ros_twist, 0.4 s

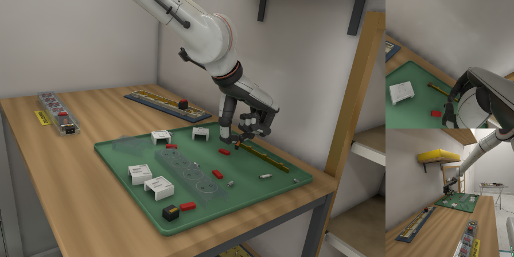R 706 -222 33, 0 1 -100, 100 0 0, 0, tips 24 54 155, 26 78 157, 10 62 94, -14 58 84, -30 57 76. Camera 207 -762 365, 51 77 -38, 85 -53 8

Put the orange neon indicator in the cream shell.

twist: {linear: {x: 0.001, y: -0.001, z: 0.057}, angular: {x: 0.00, y: 0.00, z: 0.00}}
gripper: {position: 0.000}
thumb: {thumb_x: 0.000, thumb_y: 0.000, thumb_z: 0.000}
index: {index_x: 0.000, index_y: 0.000, index_z: 0.000}
middle: {middle_x: 0.000, middle_y: 0.006, middle_z: -0.008}
ring: {ring_x: 0.001, ring_y: 0.005, ring_z: -0.007}
little: {little_x: -0.002, little_y: 0.004, little_z: -0.007}
